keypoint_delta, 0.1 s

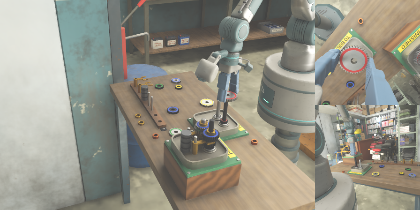R 236 595 1057, -7 99 -9, -67 -12 -74, 68. Base. Camera 1567, 0 51 86, 100 0 0

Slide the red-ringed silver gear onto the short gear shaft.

R475501556495500495499502513 B500500500
